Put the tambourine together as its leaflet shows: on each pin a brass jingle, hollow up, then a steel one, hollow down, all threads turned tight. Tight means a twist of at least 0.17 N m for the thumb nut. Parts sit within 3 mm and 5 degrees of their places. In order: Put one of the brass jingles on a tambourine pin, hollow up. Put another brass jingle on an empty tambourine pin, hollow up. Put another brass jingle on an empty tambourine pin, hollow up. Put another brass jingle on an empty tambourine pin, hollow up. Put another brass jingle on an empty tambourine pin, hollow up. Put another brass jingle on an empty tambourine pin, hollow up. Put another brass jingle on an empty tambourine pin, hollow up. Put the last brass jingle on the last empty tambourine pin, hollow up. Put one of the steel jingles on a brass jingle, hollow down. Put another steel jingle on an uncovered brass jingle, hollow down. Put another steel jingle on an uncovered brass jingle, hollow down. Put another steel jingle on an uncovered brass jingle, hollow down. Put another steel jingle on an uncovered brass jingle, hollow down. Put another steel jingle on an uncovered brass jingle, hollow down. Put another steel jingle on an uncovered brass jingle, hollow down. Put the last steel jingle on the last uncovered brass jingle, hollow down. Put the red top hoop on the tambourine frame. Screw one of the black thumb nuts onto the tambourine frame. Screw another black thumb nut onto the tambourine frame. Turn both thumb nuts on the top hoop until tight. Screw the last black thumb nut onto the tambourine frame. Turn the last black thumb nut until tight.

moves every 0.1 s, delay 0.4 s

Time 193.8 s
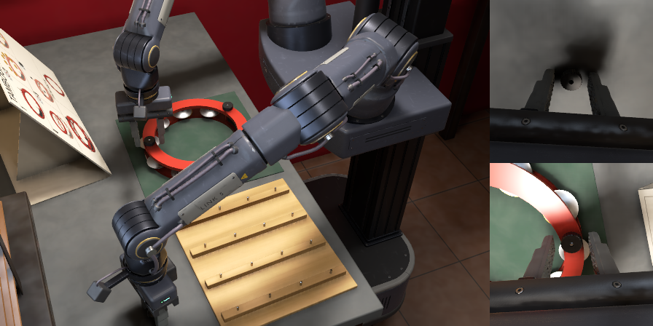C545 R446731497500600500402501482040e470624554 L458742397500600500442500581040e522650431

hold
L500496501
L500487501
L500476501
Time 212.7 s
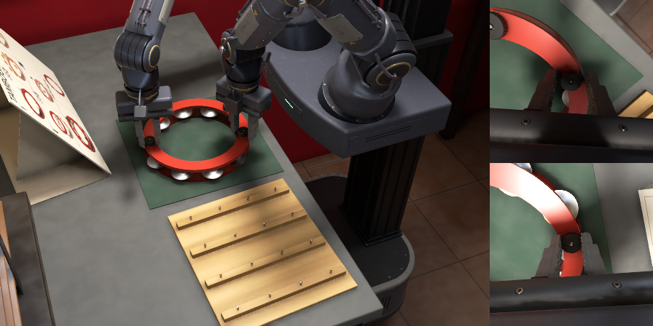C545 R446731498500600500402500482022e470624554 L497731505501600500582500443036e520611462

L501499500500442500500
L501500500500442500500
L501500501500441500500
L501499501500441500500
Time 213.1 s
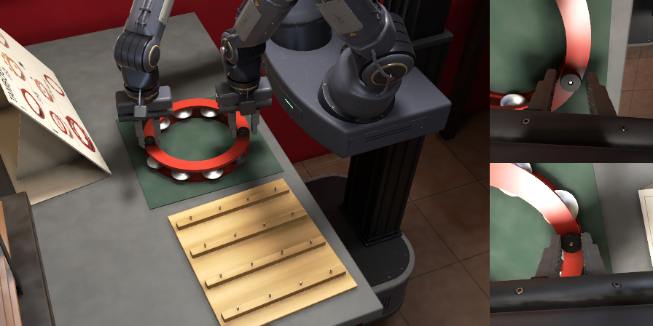C545 R446731498500600500402500482022e470624554 L497731505501600500595499532036e520607469

L501499501500443500500
L501499501500443500500
L500500501500442500500
L501500500500441500500
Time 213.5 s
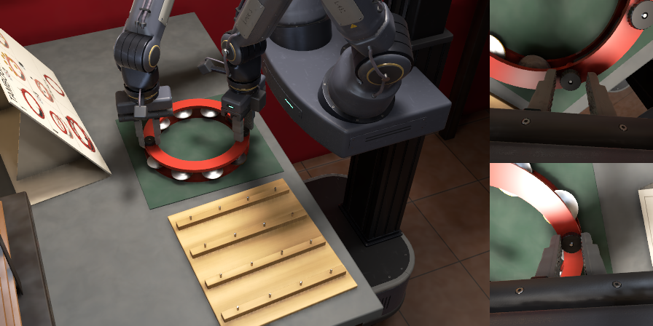C545 R446731498500600500402500482022e470624554 L497731505500600500539499592036e521604476

L501500500500441500500
L501499501500443500500e501497517
L500499501500443500500
L500499501500443500500
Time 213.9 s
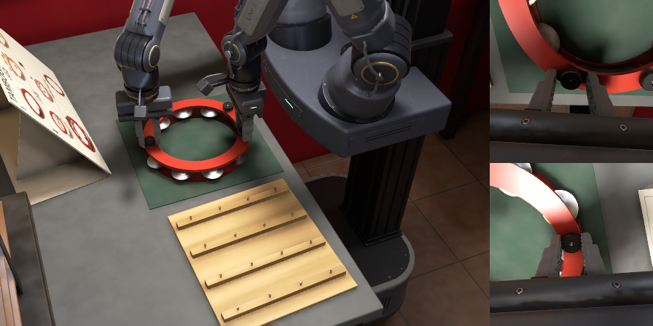C545 R446731498500600500402500482022e470624554 L497731505500600501468499595036e522601484

L501500500500443500500
L501500500500442500500
L501499500500441500500
L500499501500443500500
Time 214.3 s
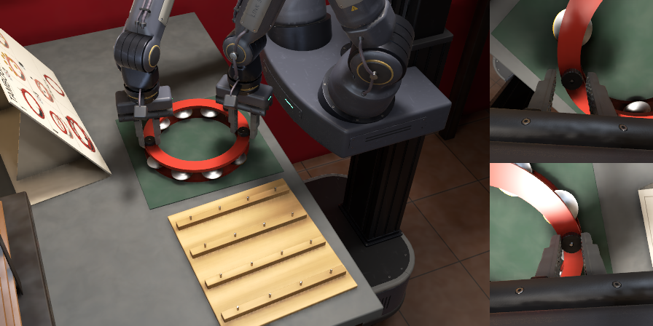C545 R446731498500600500402500482022e470624554 L497731505500600501404499529036e522599493

L501500501500442500500
L501500501500442500500
L501499500500445500500
L501499500500465500500
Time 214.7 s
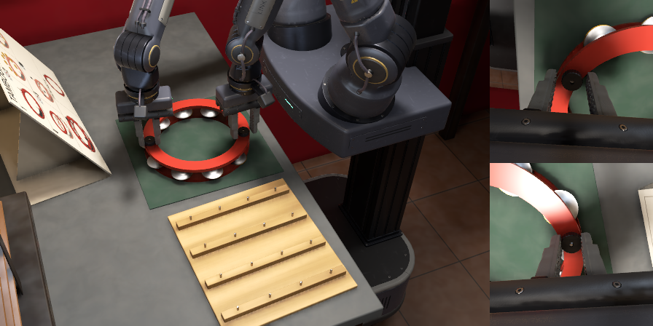C545 R446731498500600500402500482022e470624554 L497731505499600500414500449036e523598502

hold
hold
L501500501500500500465
hold
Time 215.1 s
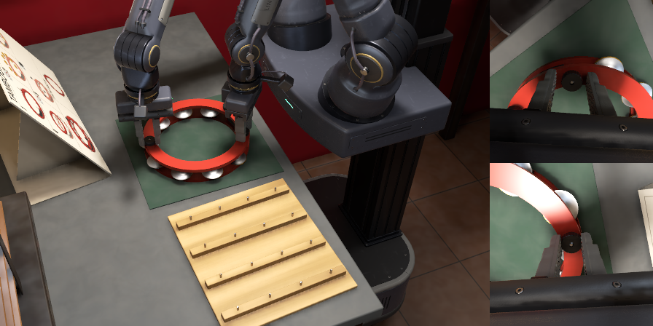C545 R446731498500600500402500482022e470624554 L497731505500600500476500403036e523599511

hold
hold
hold
hold
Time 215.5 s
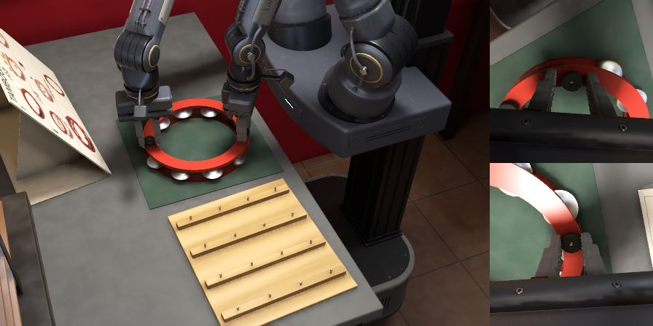C545 R446731498500600500402500482022e470624554 L497731505500600500481500402036e523599512

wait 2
L501499500500524500500
L501500500500547500500
L501500500500558500500
L501500501500557500500
L501500501500557500500
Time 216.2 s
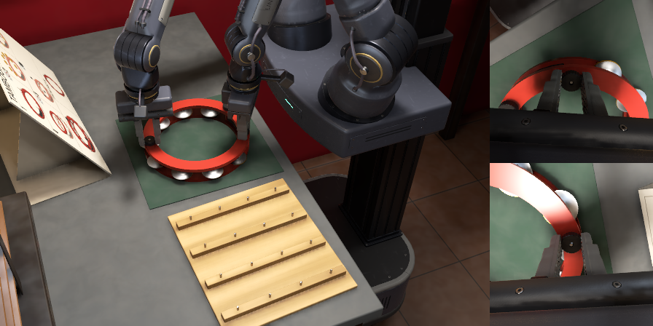C545 R446731498500600500402500482022e470624554 L497731505500600500481500402023e523599512

L501500501500558500500
L501500501500558500500
L501500501500559500500
L502500501500559500500
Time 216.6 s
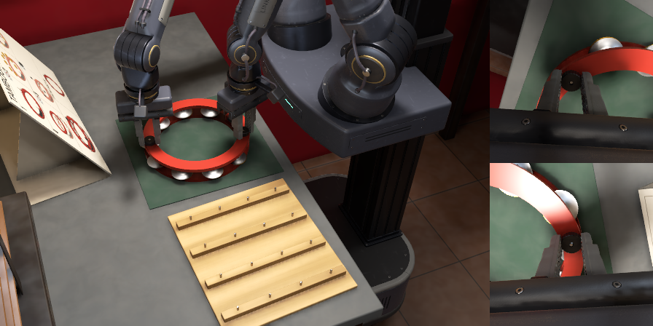C545 R446731498500600500402500482022e470624554 L497731505500600500426500433023e523598505

L502500501500558500500
L502500501500559500500e498504475
L502500501500558500500
L502500501500558500500
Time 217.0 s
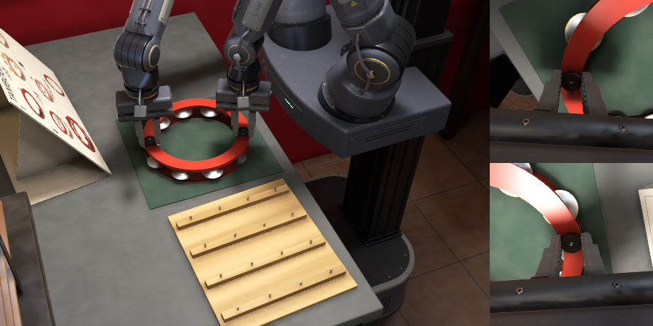C545 R446731498500600500402500482022e470624554 L497731505500600500402500520023e522599497

L502500501500559500500
L502500501500557500500
L502500500500558500500
L502500500500558500500
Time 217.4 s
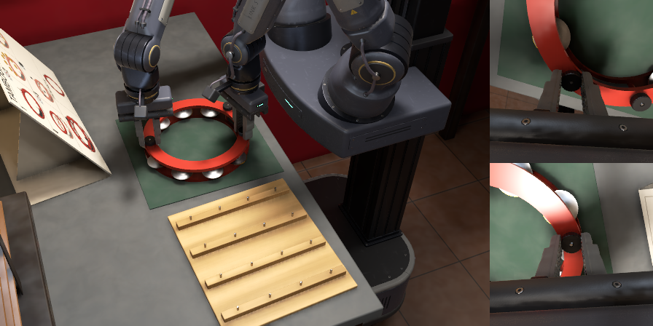C545 R446731498500600500402500482022e470624554 L497731505500600500449500586023e522600488

L502500500500559500500
L502500500500558500500
L502499500500557499500
L502500501500557500500
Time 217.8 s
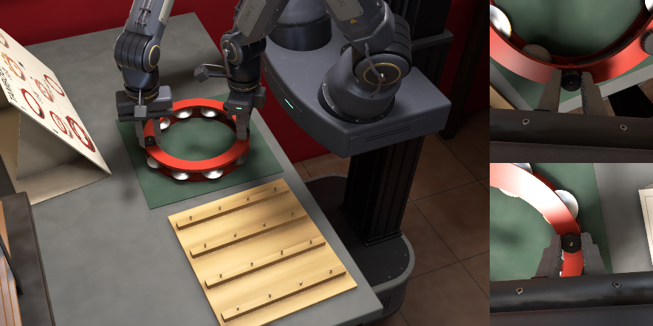C545 R446731498500600500402500482022e470624554 L497731505500600500529500596023e521603480

L502500501500557500500
L502499501500559500500
L501499501500558500500
L501500501500559500500
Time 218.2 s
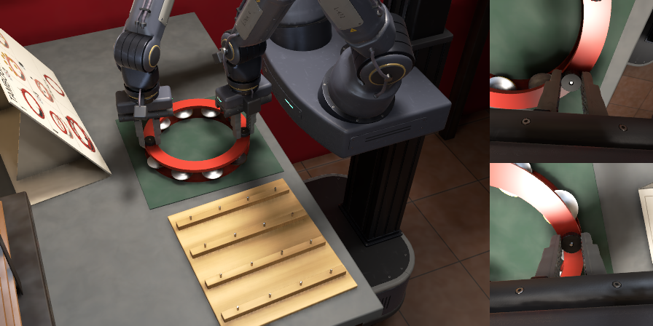C545 R446731498500600500402500482022e470624554 L497731505500600500591500541023e521606471

L501500501500559500500
L501499501500558500500e498512483
L501499501500557500500
L501500501500557500500
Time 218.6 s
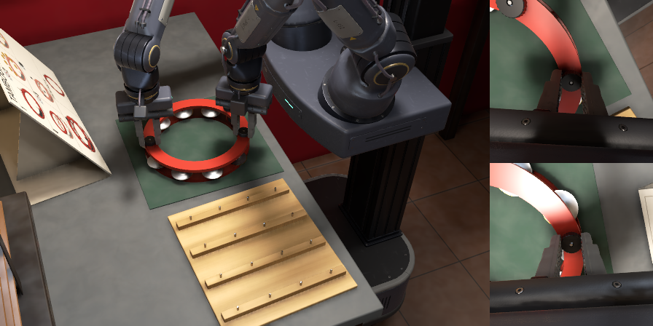C545 R446731498500600500402500482022e470624554 L497731505500600500592500461023e520610465

L500500501500554500513
L500499501500536500500
L500499501500514500500
hold
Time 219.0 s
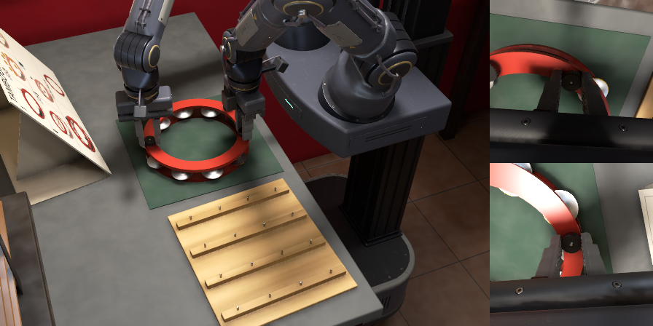C545 R446731498500600500402500482022e470624554 L497731505500600500531500405023e519614458

hold
L501500501
hold
hold
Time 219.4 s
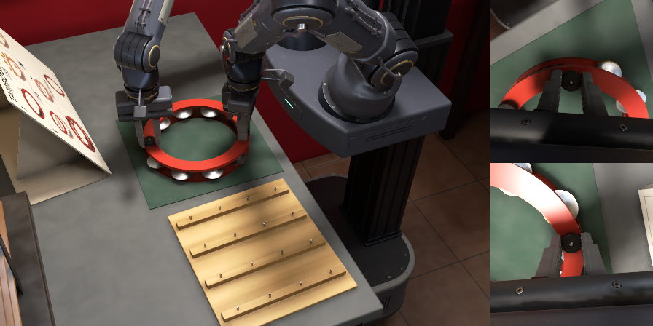C545 R446731498500600500402500482022e470624554 L497731505500600500480500402024e519617455

hold
L501499501500477500500
L501499501500454500500
L501499501499443500500
L501500500499442500500
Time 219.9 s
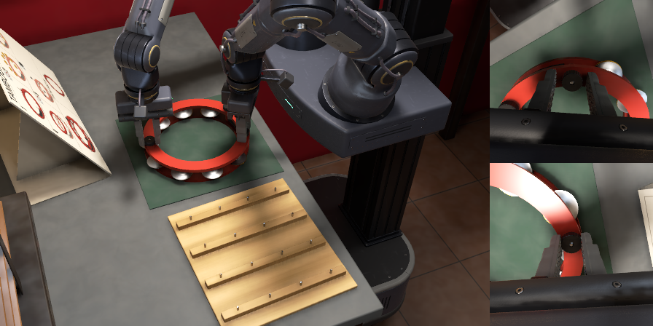C545 R446731498500600500402500482022e470624554 L497732505500600500481500402036e519617455

L500500500500441500500e501493511
L500499501500440501500
L501499501500443500500
L501499501500443500500
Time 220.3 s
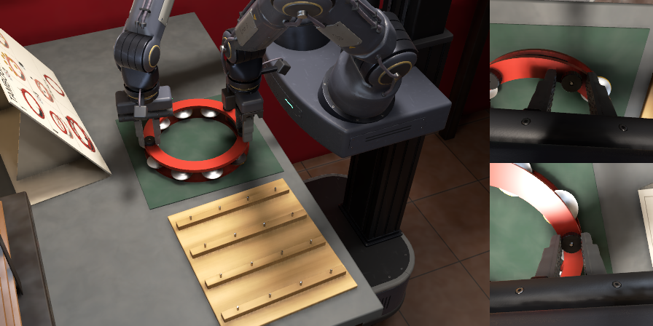C545 R446731498500600500402500482022e470624554 L497731505500600500541499409036e519614459

L500499501500441500500
L501499501500441500500
L501500501500441500500
L501500500500443500500
